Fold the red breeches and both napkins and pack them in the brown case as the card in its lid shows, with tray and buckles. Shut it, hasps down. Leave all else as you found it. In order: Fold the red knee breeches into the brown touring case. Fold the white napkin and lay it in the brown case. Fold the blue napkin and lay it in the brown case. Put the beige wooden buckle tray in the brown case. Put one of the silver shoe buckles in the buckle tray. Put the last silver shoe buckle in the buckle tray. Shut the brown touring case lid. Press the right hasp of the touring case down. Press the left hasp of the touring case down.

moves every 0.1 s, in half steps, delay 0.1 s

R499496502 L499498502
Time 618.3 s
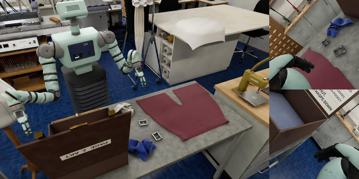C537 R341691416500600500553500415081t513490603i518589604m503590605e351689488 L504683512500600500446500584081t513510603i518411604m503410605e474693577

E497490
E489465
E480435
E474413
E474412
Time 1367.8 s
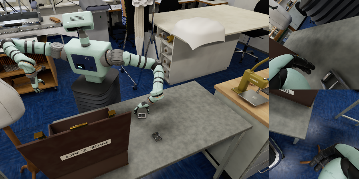C537 R337674490511579561486562423034t512516604i518563605m503563605e281614532 L507722473500600499600500498078t513506604i518415605m504415605e536662540

L499512506
hold
hold
L500504502t500497500i499503500m500503500
L499512504t500495501i499503501
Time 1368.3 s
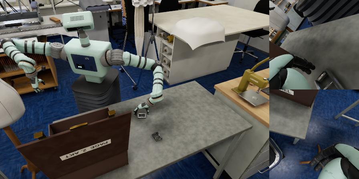C537 R337674490511579561486562423034t512516604i518563605m503563605e281614532 L507725474500600500600500496078t513506604i518415605m504416605e536664540

L499514506t500486502i499508502m500506501
L499514506498502500500t500498500i500501500m500502500
L499514504t500491500i500506500m500504500
L499512504t500506499i500496499m500498500
L497506504i500497499
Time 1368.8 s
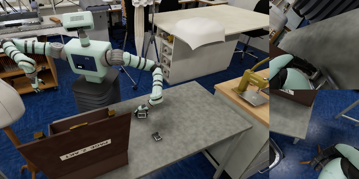C537 R337674490511579561485562423034t512516604i518563605m503563605e281614532 L507730474500600499600500495062t513496605i517422606m504421605e535667540

hold
L500498502
hold
Lt500499500i500502500m500503500
Lt500496500i500504500m500505500
Li500504500
Li500504500m500505500
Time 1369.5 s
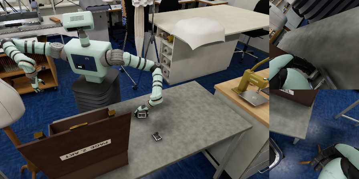C537 R337674490511579561485562423034t512516604i518563605m503563605e281614532 L507731474500600499600500495068t513501605i517421606m504421605e534668540

Lt500497500i500504500m500505500
Lt500497500i500504500m500505500
Li500504500m500505500
Lt500501500i500499500m499500500
Lt500494500i500502500m500501499
Lt500487500i500506500m500503499
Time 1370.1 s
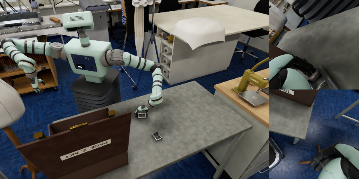C537 R337674490511579561485562423034t512516604i518563605m503563605e281614532 L507731475500600499600500495061t513499605i517425606m503426605e534668540

Lt500482500i500510500m500506500
Lt500484500i500510500m500506500
Lt501484499i500512499m500508499
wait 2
Li500510500m500506500
hold
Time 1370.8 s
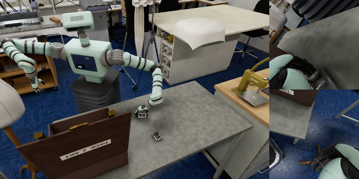C537 R337674490511579561485562423034t512516604i518563605m503563605e281614532 L507731474500600499600500495057t513497605i517428605m503428605e534668540

L500494502
L500484502
L498472502
L498458500502498502500
L498446498502496502500
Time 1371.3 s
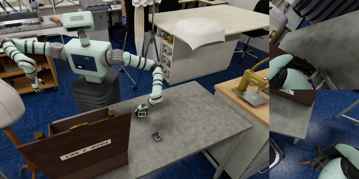C537 R337674490511579561485562423034t512516604i518563605m503563605e281614532 L507727474500600499600500496057t513497605i518427605m503427606e535666540

L497436493500496500500
L496430489500494500500
L491428482500492502500
L486428474500492502500
L481430465500492500500
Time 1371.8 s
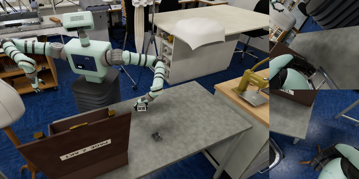C537 R337674490511579561485562423034t512516604i518563605m503563605e281614532 L506709471500600500600501501057t513497605i518427605m503427606e538656539

L476432460500490500500
L472438455500490500500
L471444453500490500500
L469454453500490500500
L469464451500490502500
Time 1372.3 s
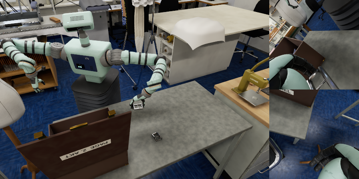C537 R337674490511579561485562423034t512516604i518563605m503563605e281614532 L499693458500600501599500511057t513497605i518427605m503427606e540646529

L469472449500490502500
L469476449498492500500
L468478444498492500500
L463480440498492502500
L461482439498492502500
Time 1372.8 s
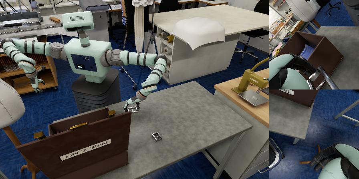C537 R337674490511579561485562423034t512516604i518563605m503563605e281614532 L490686442500600501598500519057t513497605i518427605m503427606e539638513

L461484439498492500500
L466486442498492500500e473458439
L472486447498492500500e481502451
L470488447498492500500e486546449
L464492442498492502500e483562443
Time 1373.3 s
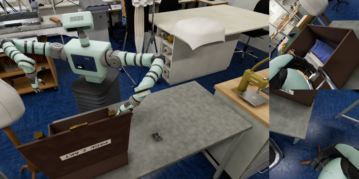C537 R337674490511579561486562423034t512516604i518563605m503563605e281614533 L480683426500600501597500526057t513497605i518427605m503427606e533629496

L459496437498492502500
L455498436498494500500
L452500434496496499500
L448502433496496499500
L450506434498496498500
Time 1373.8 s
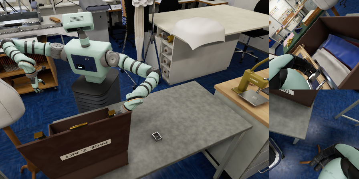C537 R337674490511579561485562423034t512516604i518563605m503563605e281614533 L469683407499600501595501532057t513497605i518427605m503427606e525644479

L451510436498496500500
L456514443498496500500
L465516452498496500500
L473524465498496500500
L483538477
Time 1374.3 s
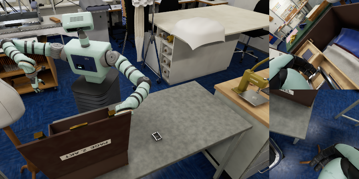C537 R337674490511579561485562423034t512516604i518563605m503563605e281614533 L458687391499600501593501536057t513497605i518427605m503427606e509651464

L490542486
L495536493
L496526499
L498510502
L498498502498500500500
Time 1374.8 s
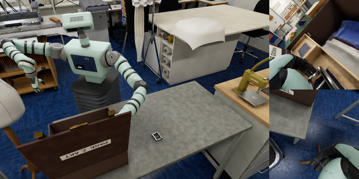C537 R337674490511579561485562423034t512516604i518563605m503563605e281614533 L456697388499600501593501536057t513497605i518427605m503427606e504657462

hold
L499496504
L501498504
L502500502
L500502502500500498500
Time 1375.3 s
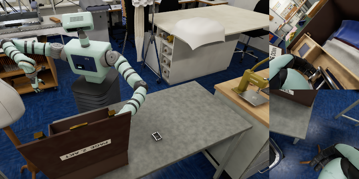C537 R337674490511579561486562423034t512516604i518563605m503563605e281614533 L456697388499600500593501536057t513497605i518427605m503427606e504657462

L499504504i499510500m501507499
L501506504
L502506502
L500506502
L500506502
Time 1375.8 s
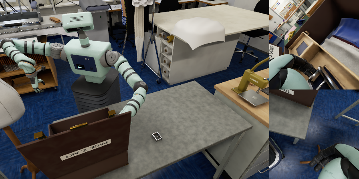C537 R337674490511579561486562423034t512516604i518563605m503563605e281614533 L457699388500600500593500536057t513497605i517427606m504427605e504658462

L500504502
L499502504
L499504504
L500496502
hold
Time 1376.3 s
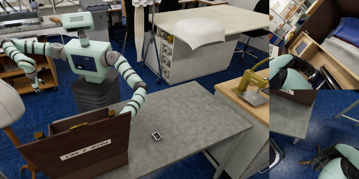C537 R337674490511579561486562422034t512516604i518563605m503563605e281614533 L456700388500600500593500536057t513497605i517427606m504428605e504659462

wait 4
Lt500488500i500507500m500504500
Lt500496500i500502500m500501500
Lt500501500i500499500m500499500
Lt500501500i500499500m500499500
Lt500502500i500498500m500498500
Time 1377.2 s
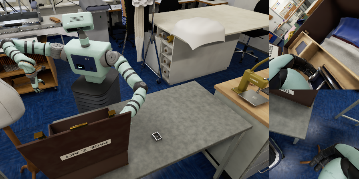C537 R337674490511579561486562423034t512516604i518563605m503563605e281614533 L457700388500600500593500536060t513499604i517426606m504426605e504659462

Lt500502500i500497500m500497500
Lt500505500i500494500m500492500
Lt500504500m500491500
Lt500502500i500496500m500494500
Lm499499500
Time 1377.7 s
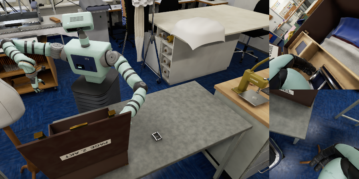C537 R337674490511579561486562423034t512516604i518563605m503563605e281614533 L456700388500600500593500536072t513504604i517420606m504418605e504659462

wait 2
L499484504
L499470504
L502456502498498500500
L503448505
L514446514
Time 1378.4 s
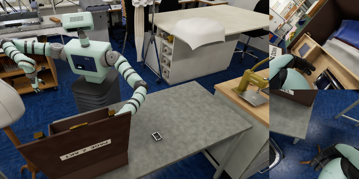C537 R337674490511579561486562423034t512516604i518563605m503563605e281614533 L457695388500600500593500537073t513504604i517419606m503418605e505656462

L529450525500498500500
L547458538
L562468546500498500500t500497500i500501500m500503500
L566484545t500494500i500504500m500505500
L565494540502498500500
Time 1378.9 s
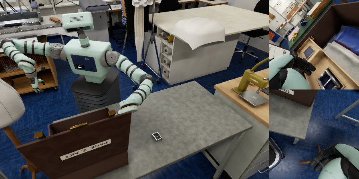C537 R337674490511579561486562423034t512516604i518563605m503563605e281614533 L467683395501600499592500539072t513503604i517419606m503419605e515649469

L565500538502498500500t500496500i500503500m500504500
L565502538502498500500i500499500m500501500
L567500541500498500500t500492500i500503500m500503500
L567500541500498500500t500499500i500499500m501500500
L567504541t500495500i500503500m500502500
